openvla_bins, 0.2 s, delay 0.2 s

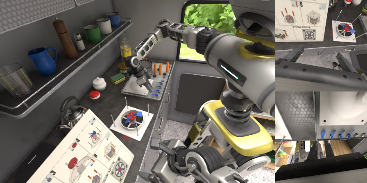R 79 -16 849, 52 67 53, 10 -66 74, 22. L 49 227 477, -46 35 82, 59 -57 57, 110. Base. Camera 1491, -8 -75 -66

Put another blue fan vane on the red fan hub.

129 128 131 129 136 136 51 128 128 128 128 128 128 255 128 128 128
